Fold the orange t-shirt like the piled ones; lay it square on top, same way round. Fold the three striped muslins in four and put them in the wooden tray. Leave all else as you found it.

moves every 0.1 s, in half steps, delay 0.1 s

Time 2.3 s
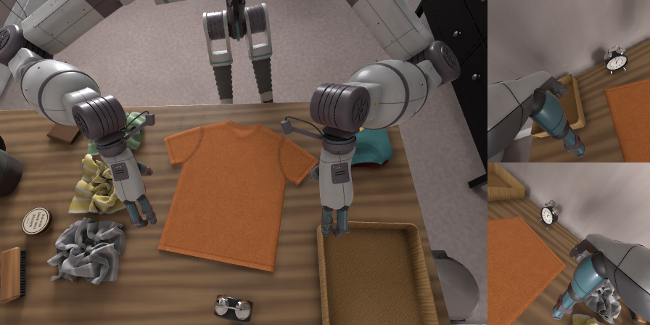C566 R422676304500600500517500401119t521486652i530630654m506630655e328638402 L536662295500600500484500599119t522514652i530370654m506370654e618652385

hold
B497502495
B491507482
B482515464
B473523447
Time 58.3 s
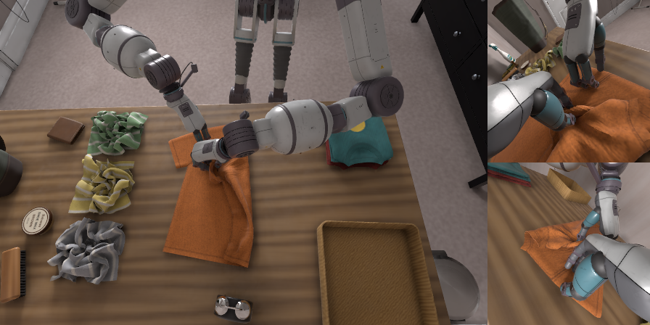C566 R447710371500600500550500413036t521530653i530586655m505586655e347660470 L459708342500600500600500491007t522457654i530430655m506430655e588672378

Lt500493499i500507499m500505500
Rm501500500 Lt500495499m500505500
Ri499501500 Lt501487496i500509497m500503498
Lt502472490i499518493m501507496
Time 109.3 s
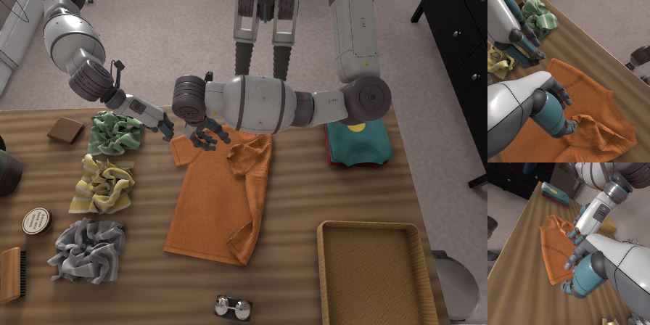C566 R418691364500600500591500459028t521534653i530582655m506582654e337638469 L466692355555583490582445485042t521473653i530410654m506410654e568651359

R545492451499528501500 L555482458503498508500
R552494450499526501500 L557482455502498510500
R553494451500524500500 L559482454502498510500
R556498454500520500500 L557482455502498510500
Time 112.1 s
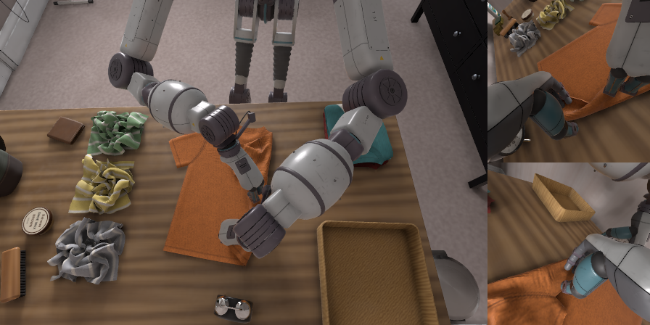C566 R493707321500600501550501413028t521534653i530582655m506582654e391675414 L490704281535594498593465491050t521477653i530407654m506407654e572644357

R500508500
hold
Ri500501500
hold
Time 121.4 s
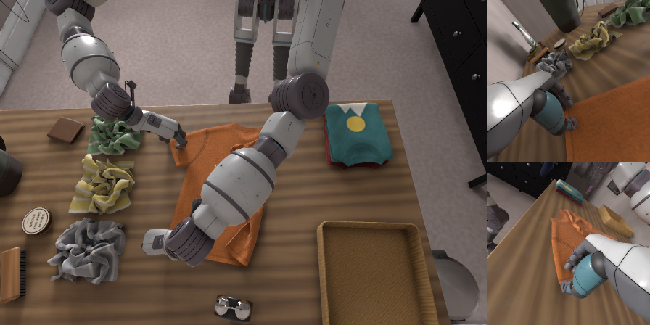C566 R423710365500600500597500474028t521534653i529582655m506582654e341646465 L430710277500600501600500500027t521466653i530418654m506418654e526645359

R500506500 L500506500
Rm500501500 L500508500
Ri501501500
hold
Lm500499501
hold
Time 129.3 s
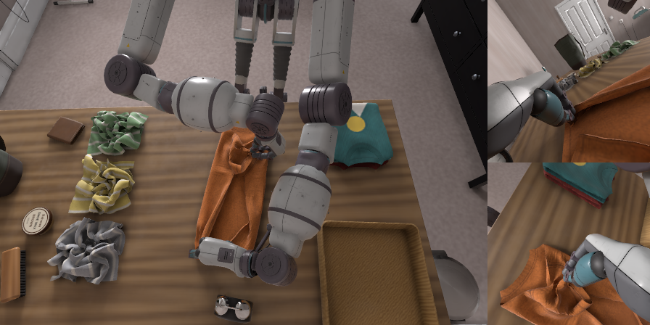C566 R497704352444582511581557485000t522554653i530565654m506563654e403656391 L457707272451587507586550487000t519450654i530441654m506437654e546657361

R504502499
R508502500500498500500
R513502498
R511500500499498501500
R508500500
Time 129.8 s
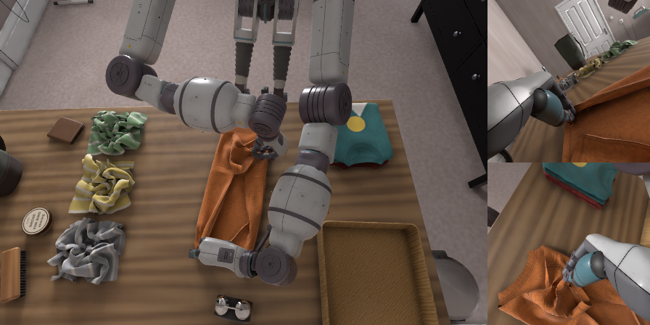C566 R499705352444582510581557486000t522554653i530565654m506563654e405656390 L457707272451587507586550487000t519450654i530441654m506437654e546657361

hold
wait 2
Li499521489
Rt503525488i499484493m500495496 Lt505472487i499513493m501506495
Rt501501497i500503499m500508499 Lt503495497i500494500m500493499
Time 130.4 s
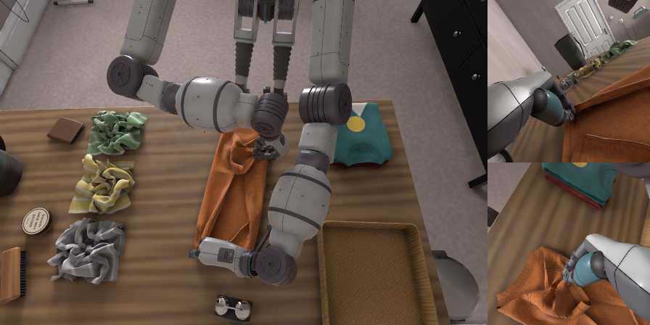C566 R500705352443582510581558486000t522554653i530565654m506563654e406656390 L457707272451587507586550487000t519450654i530441654m506437654e546657361

Rt500484500i500511500m500514500 Lt502514500i501487500m500485500
Rt500479501i500514500m500517501 Lt502518501i501482502m500483501
Ri500514500m500513501 Lt502517501i501482501m500487501
Rt500492500i500508500 Lt500508500i500490500m500495500
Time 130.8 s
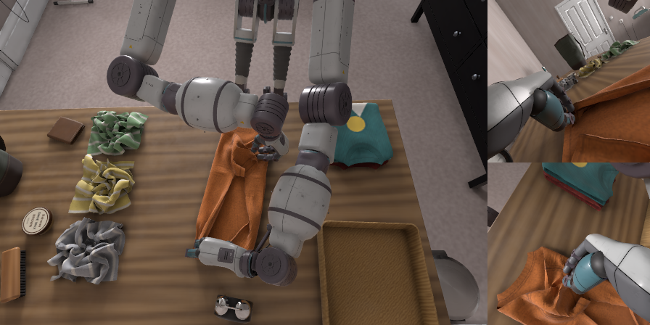C566 R500705352443582510581558486013t522541653i530574654m506576654e406656390 L457707272451587507586550487014t521459653i530427654m506422654e546657361

Lt500504500
hold
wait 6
R504500499 L506500500
R508500497 L510500498
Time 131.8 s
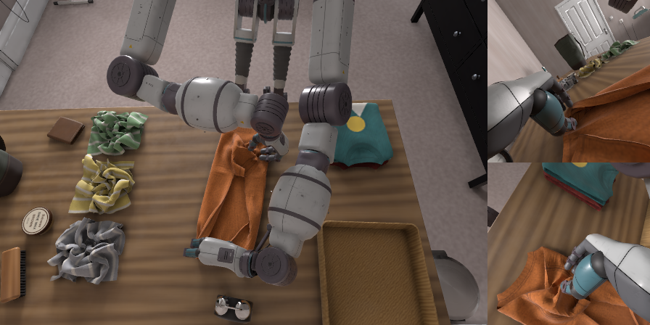C566 R500705352443582510581558486028t522534653i530582654m506583654e406656390 L457707272451587507586550487028t521466653i530417654m506417654e546657361

R517498497 L517500497
R521494495 L523498497
R523488494499502496500 L528496497
R521484495500502492500 L530490495499498496500e530498498
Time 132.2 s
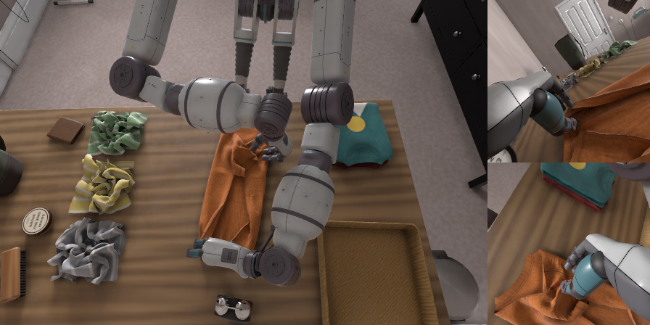C566 R502704351443582510581557486028t522534653i530582654m506583654e408656388 L460707271451587507586549487029t522466653i530417654m506417654e548657361

R516478498497502486500 L523482497500498489500e533494498
R507470498497502483500 L517474497498496484500t499500500e534494497
R500468500497504480500 L508472500498496482500t500499500e531494497
R497466500497504480500 L508468500497496480500
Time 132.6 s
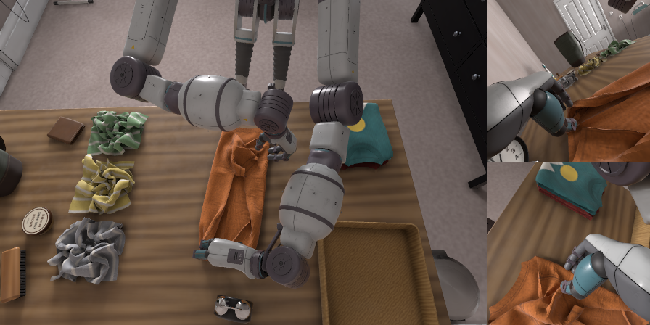C566 R506700350450586509585551484028t522534653i530582654m506583654e408656389 L465704270456590506589544488030t521468653i530417654m506417654e554657361

R497472500495502482500 L507468498498496479500
R497472500497502483500 L507472498498496482500
R497480500497502486500e478500512 L504476499498496487500
R500484500498502490500e482498507 L503486500498498490500
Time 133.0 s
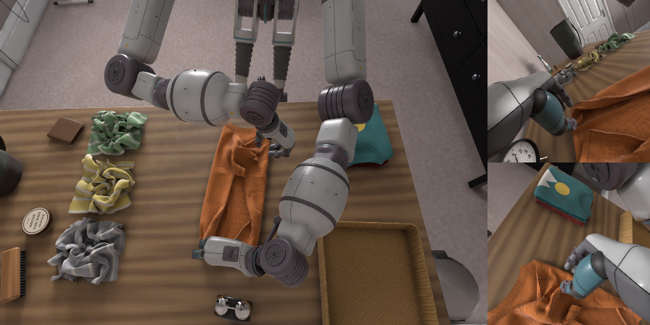C566 R506695350461592508590540481028t522534653i530582654m506583654e402657392 L467698270468595503594532490029t521467653i530417654m506417654e559654360

R500492500500502494500 L504492499
L501496499500500497500
hold
hold
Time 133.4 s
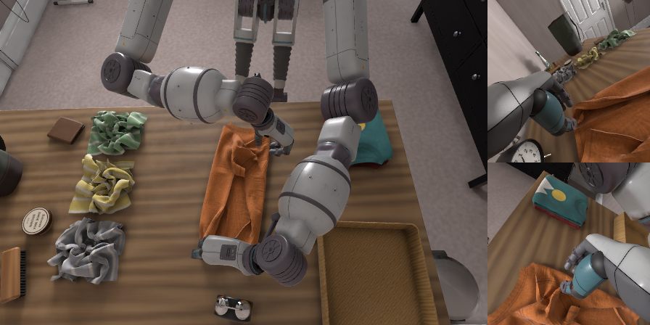C566 R506692350467594508592534479028t522534653i530582654m506583654e399657393 L467696270474596502596527491029t521467653i530417654m506417654e560653359

hold
R492500503499502496500t499503500i499498500m500498500
R479498507497506492500t499505500i499496500m500496500
R463498512496510487500
R455496515493512485500t500504500i500496500m500496500
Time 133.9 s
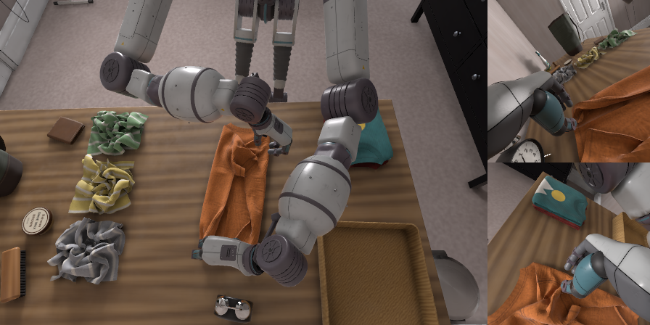C566 R505692351468595507592532479026t521535653i530581654m506582654e397658395 L468696270474596502596526491029t521467653i530417654m506417654e560653359

R448498519491514480500i500498500m500499500
R444496521491516477500t502513497i500492498m500496499
R441498521493518476500t500500501i500499500m500499500
R440498522493518476500t500506498i500496499m500498499
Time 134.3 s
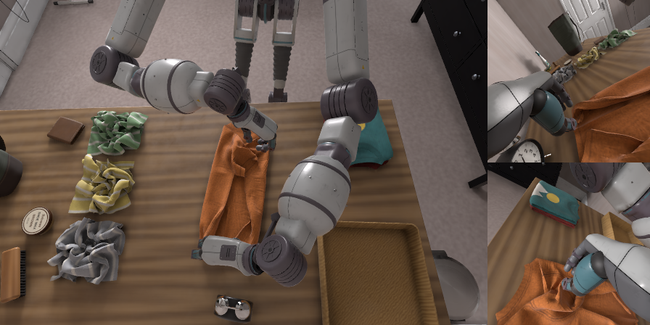C566 R495691354482598504593518467013t522543652i529575654m506577654e383662408 L467696270474596502596526491029t521467653i530417654m506417654e560653359

R440500522491518475500t499494501i500503501m500500501
R441500521490518476500
R442506519491518477500
R444514518491516480500
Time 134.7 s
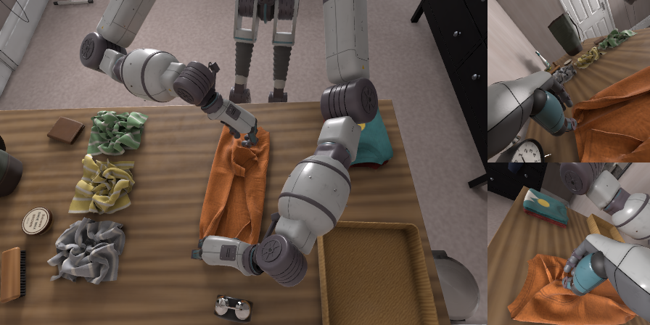C566 R484691358499600499589500455014t521542652i529575654m506576654e368665427 L467696270474596502596526491029t521467653i530417654m506417654e560653359

R446526515491514483500
R453536511490514485500
R465546508493512487500
R475552506496508490500
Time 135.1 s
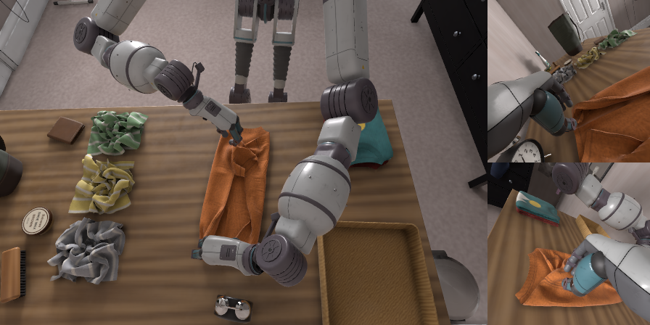C566 R474695361511599492583486447016t521540653i529576654m506576655e358665446 L467696270474596502596526491029t521467653i530417654m506417654e560653359

R484552502497504494500 L500500500
R493550502
R499540501
R500528500
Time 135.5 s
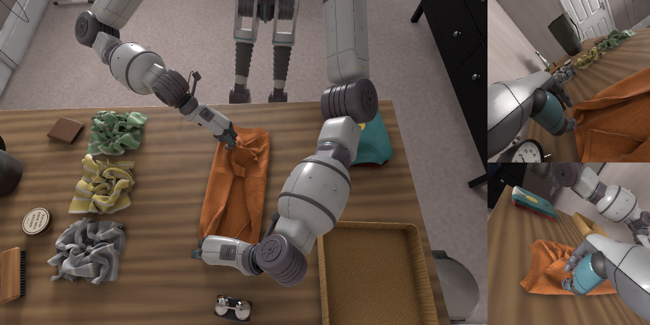C566 R471704361516598489581481444016t521540653i529576654m506576655e356667455 L467696270474596502596526491029t521467653i530417654m506417654e560653359

R499514499
hold
hold
Rt500499501
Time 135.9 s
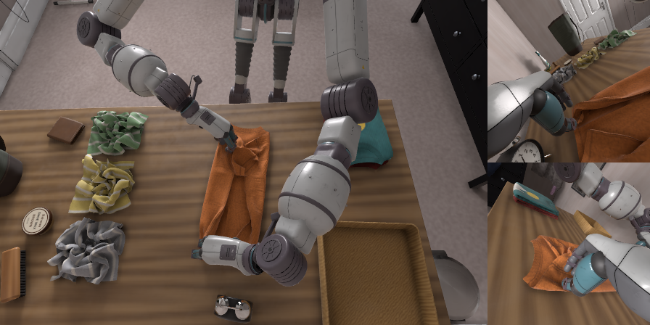C566 R470708361516598489581481444015t521540653i529576654m506576655e356668456 L467696270474596502596526491029t521467653i530417654m506417654e560653359

hold
Rt500497501i500502500m500502500
R503504500500502500500t500493500i500506500m500506500
R506504497t500488500i500508500m500509500
R507504496501502501500t500483500i500510500m500510500
R507504496504500504500t500479500i500511500m500511500
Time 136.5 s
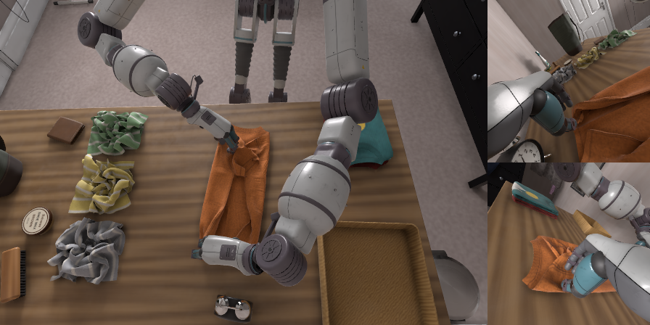C566 R471708361515598489580481443027t521536652i529583654m506583654e356669456 L467696270474596502596526491029t521467653i530417654m506417654e560653359

R507504496504500504500t500476500i500511500m500511500
R507504496504500504500t501474499i500512500m500511500
R506506497501500504500t501474499i500511500m500511500
R506506497501500504500t501475498i500511500m500510500
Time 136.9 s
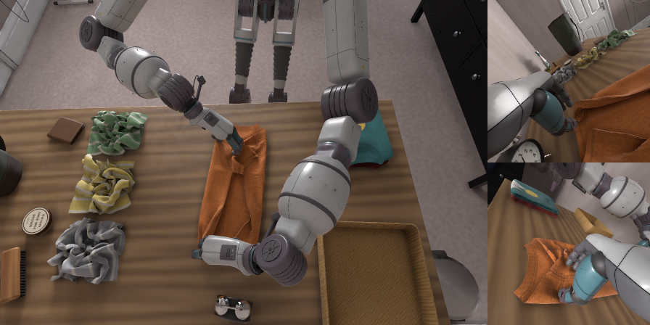C566 R473708360512599492580485442063t521514652i530597654m506597654e358670453 L468696270474596502596526491029t521467653i530417654m506417654e560653359

R506508497503500503500t501478498i500511500m500510500
R506508497t501481498i500514500m500511500
R506506497501500501500t501485498i500512500m500511500
R504504496t501487498i500510500m500511500
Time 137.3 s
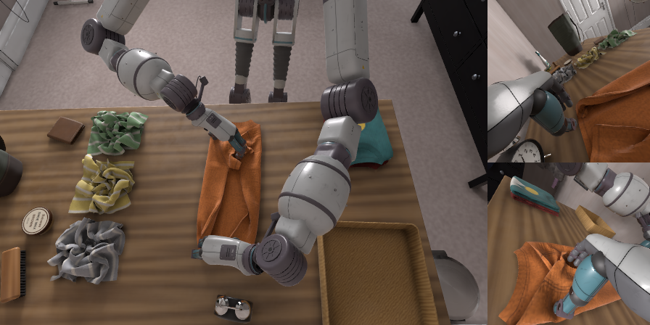C566 R474708359510599493581488442102t522490650i530613654m506611655e360671450 L467696270474596502596526491029t521467653i530417654m506417654e560653359

R506504494500500500500t501489498i500509500m500511500
R504504496501500501500i500508501m500511500
R506502497t501497500i500507500m500508500
R507502496t501501501
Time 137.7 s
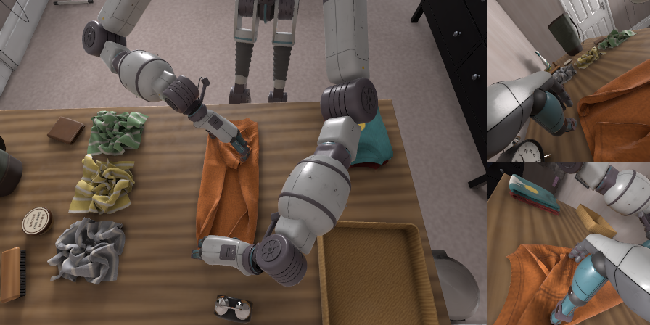C566 R474709359508600494581490442119t522478649i530625654m506626655e361671448 L467696270474596502596526491029t521467653i530417654m506417654e560653359

R507502496500500500500t501505502
R507502496t500507502
R507500496500500500500t500509503e503496489
R507500496501500501500t500509503
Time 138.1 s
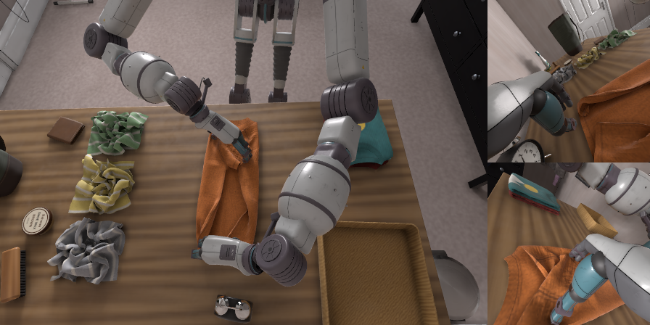C566 R476709358508600495581491442119t522480649i530628654m506628655e363672446 L467696270474596502596526491029t521467653i530417654m506417654e560653359

R506502494t500509503
R507502496t500507502
R507502496t499506501
R507502496
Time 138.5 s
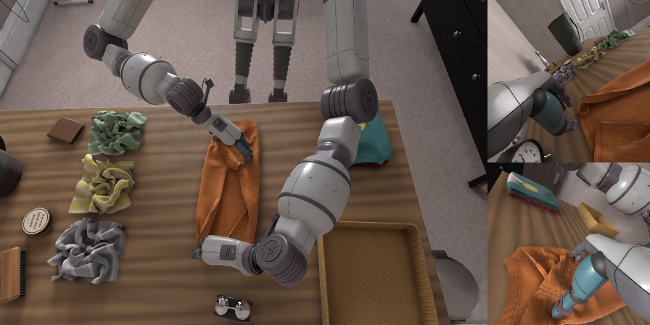C566 R477709357506600496581492442119t522487652i530628654m506628655e363671444 L467696270474596502596526491029t521467653i530417654m506417654e560653359

R506502494500500500500t500504501
R506502494
R507502496t501504501
R507502496500500500500
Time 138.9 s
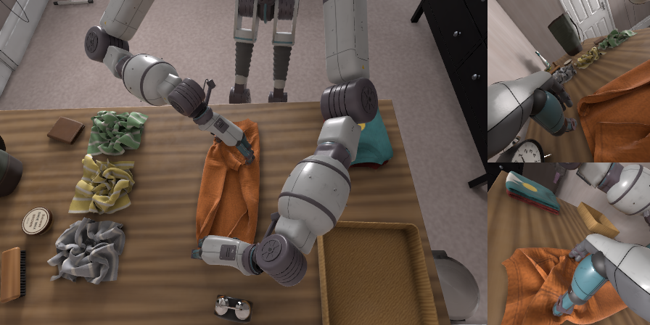C566 R478709356506600496581493442117t521490653i530628654m506628655e365672442 L467696270474596502596526491029t521467653i530417654m506417654e560653359

R506502494
R506502494
R504502496t501502500
R507502496
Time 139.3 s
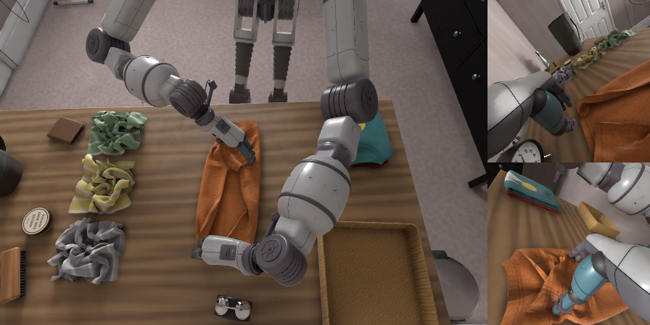C566 R479709355505600497581494442116t522492653i530628654m506628655e366672441 L467696270474596502596526491029t521467653i530417654m506417654e560653359

R507502496500500500500
R507502496t501502500
R507502496
R507502496
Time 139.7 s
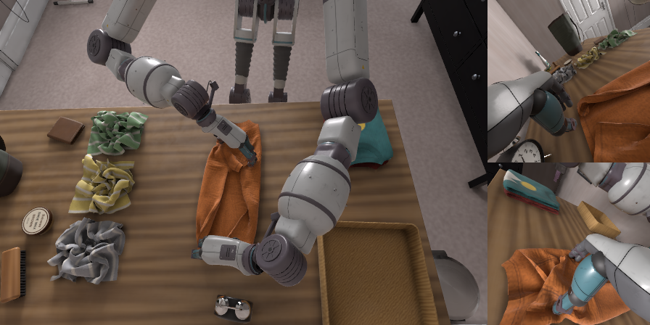C566 R480709354505600497581494442116t523492652i530628654m506628655e367673439 L467696270474596502596526491029t521467653i530417654m506417654e560653359

R507502496t500501500
R504502496
R503502497500500500500
hold
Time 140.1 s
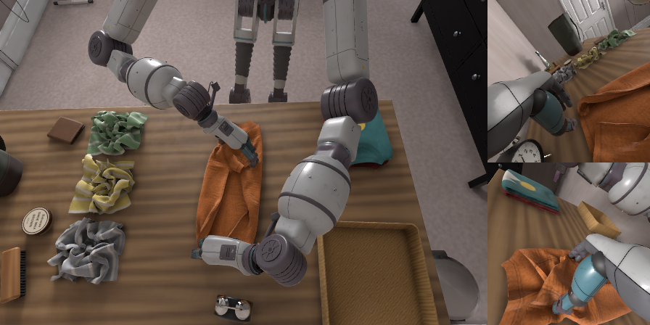C566 R481709354505600497581494442115t523492652i530628654m506628655e368673438 L467696270474596502596526491029t521467653i530417654m506417654e560653359

hold
hold
R500492500
R500480500
R500466500t501500500
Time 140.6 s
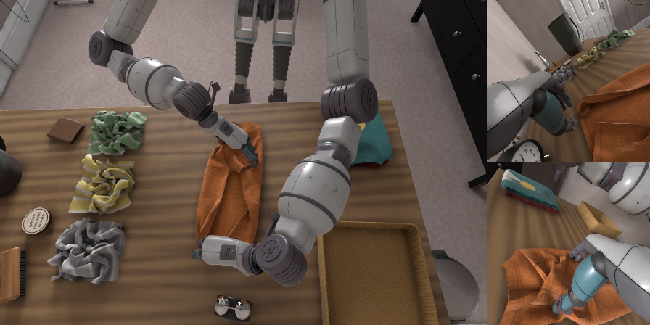C566 R481709354504600497581495442115t523493652i530628654m506628655e368673438 L467696270474596502596526491029t521467653i530417654m506417654e560653359

R500456500t499497501
R500450500t498495500
R500450500
R500460500
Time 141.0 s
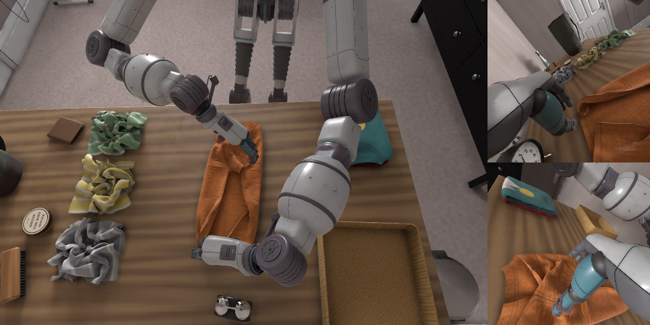C566 R481701354505600497581494442119t522489653i530628654m506628655e367671436 L467696270474596502596526491029t521467653i530417654m506417654e560653359

R500470500
R500484500
hold
hold
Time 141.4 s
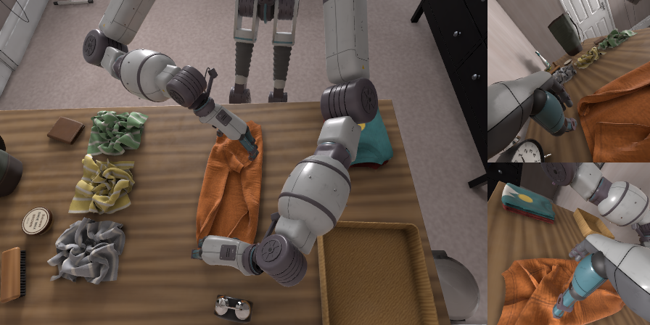C566 R481694354505600497581494442119t521488652i530628654m506628655e367669434 L467696270474596502596526491029t521467653i530417654m506417654e560653359

hold
R491498492500502500500t500505501i500496501m500497500 L503500500501496499500t500504500i500496500m500496500
R481494485501504501500t500509501i500492501m500494500 L506498500500492497500
R469490475501506501500t500511501i500490500m500491500 L511498500500488494500t500503500
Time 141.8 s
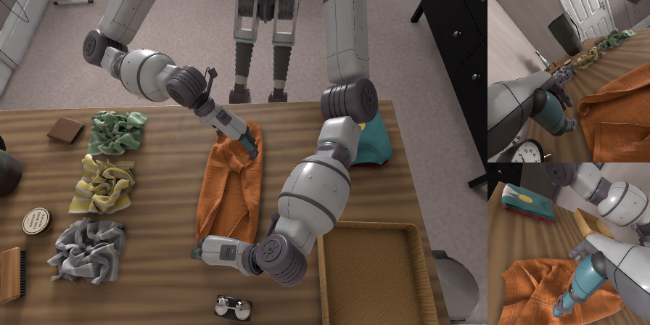C566 R481694354505600497581494442119t521488652i530628654m506628655e367669433 L467696270474596502596526491029t521467653i530417654m506417654e560653359

R461488468501508501500t500510500i500490499m500490500 L513496501501484493500
R453486463501510504500t500510500i500491500m500489500 L514496500503480491500
R448484458501512504500t500510500i500491500m500489500 L517496500503478491500
R450484454503514503500t500510500i500490500m500489500 L518496498503478491500
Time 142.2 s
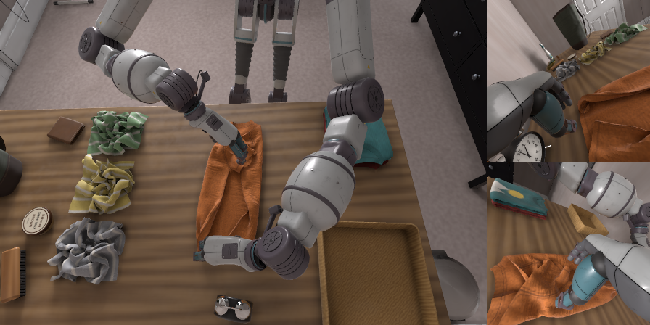C566 R475692349504600498579496438093t521502654i530614655m506617655e365666433 L470695270478597501597522501036t521470653i530413654m506413654e566654361

R451486453503514503500t500510500i500490500m500489500 L520496500501478490500
R454488447501514504500t500509500i500490500m500490500 L518494498501476490500
R455488443500514503500t500509500i500489500m500490500 L517494500501476490500
R460492441501514501500t500509500i500489500m500489500 L518494498503476491500
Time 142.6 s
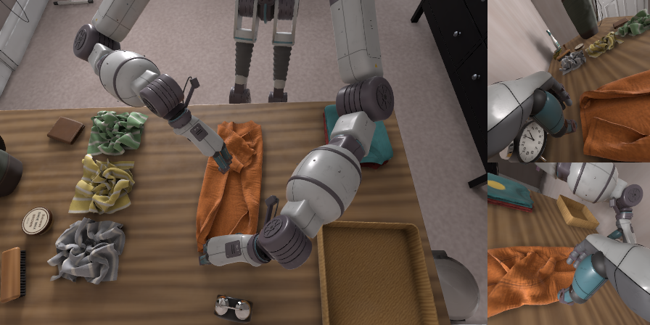C566 R464689338501600499572499430064t521516654i530600655m506601655e363662431 L474694269485599499597514518036t521470653i530413654m506413654e572655362

R465494438501514501500t500509500i500494500m500489500 L516496498503478489500
R471498435499516501500t500508500i500495500m500495500 L518496498503478489500
R475500434499516501500t500503500i500496500m500496500e512492473 L518496498503478491500
R476502432499516501500t500499500i500499500m500499500 L518496501501476493500
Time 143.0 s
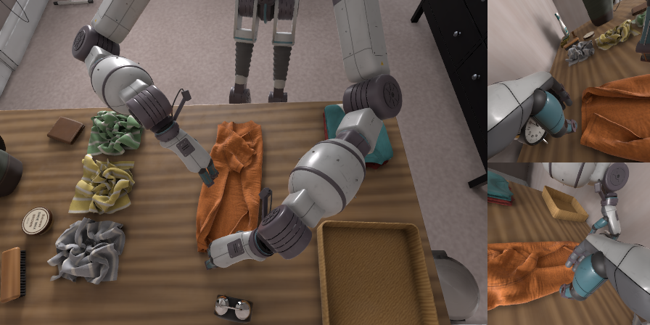C566 R456687326501600500565500424042t521527654i529589655m506588655e365661427 L478693269493600499594507534036t521470653i530413654m506413654e577654362

R479498432499516501500t501505499i500495499m500496499 L518496501501476493500
R482502432499516501500t500503500i500499500m500499500 L516496501501476493500e523494505
R481502431499516501500t500502500 L514498503501476496500e521496504
R482502430497516500500 L514500505500474497500
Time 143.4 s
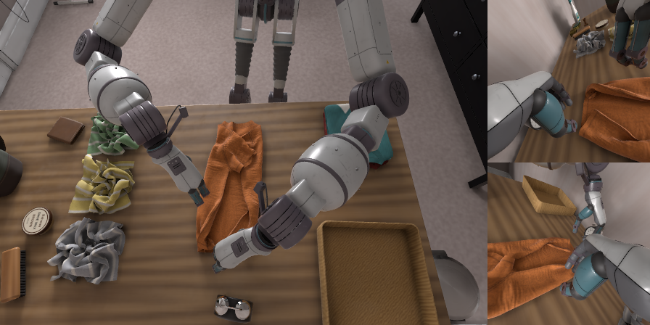C566 R452688314500600501557500418036t522529653i529585654m506585654e368660421 L482692269497600500588502547036t521470653i530413654m506413654e581654363

R483504431497516500500 L517504505500474497500
R488506429499516501500 L514502505500476497500
R490506429499514501500 L513502507501476499500
R495510431500514500500 L514504508500474500500
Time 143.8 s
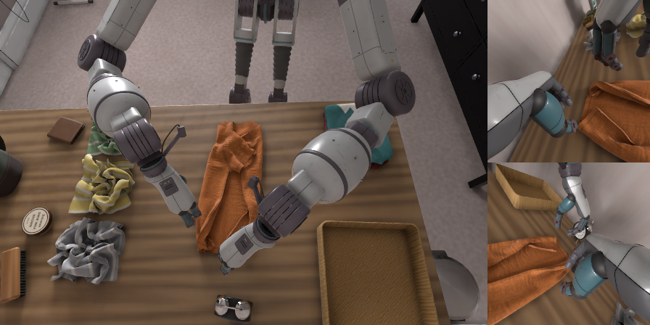C566 R448688298500600500546500411035t521530653i529586655m506586655e374659414 L485692270500600500577500564036t521470653i530413654m506413654e585654365

R498510431497514500500 L516502507500474500500
R503510436497514500500 L513500507500478500500
R510512443499510501500e535492467 L510502507500480500500
R511512457499508501500 L509504506499484499500
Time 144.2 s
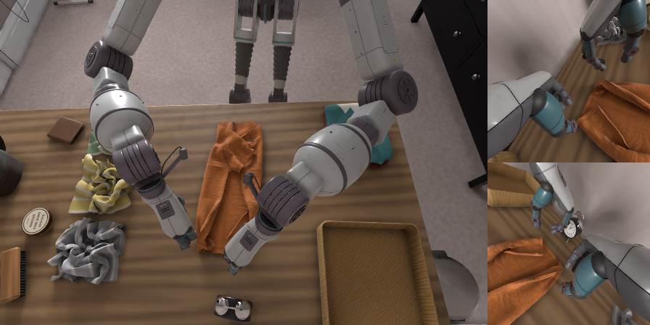C566 R448690285501600500538500407035t521530653i529586655m506586655e382659406 L488693271500600500565500576036t521470653i530413654m506413654e588656367

R509508467499506501500 L507502504499488499500
hold
R503500494
hold
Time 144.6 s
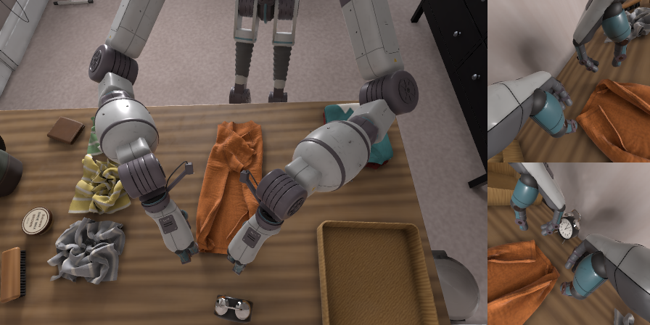C566 R450692278500600501534501406035t521530653i529586655m506586655e387657401 L489693272500600500558500581036t521470653i530413654m506413654e589658368

R500500500
hold
R503500500501500501500 L500504500
R507502501504502501500 L497508500500502500500
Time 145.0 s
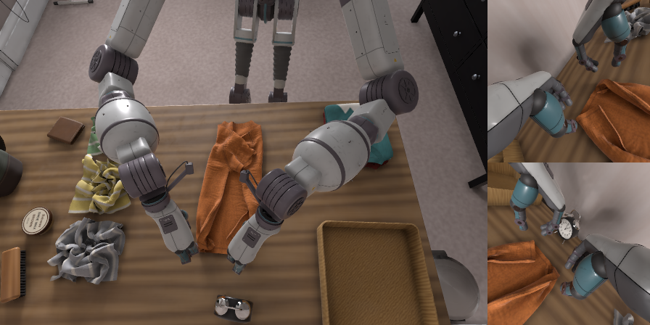C566 R450692278500600500534500406035t521530653i529586655m506586655e387657401 L489693272500600500558500581036t521470653i530413654m506413654e589658368

R516502501510504504500 L494516503500504500500
R523504502516506504500 L492522503500508500500
R531504502520506505500 L490530504501508501500
R534508505523508508500 L490534502501508501500
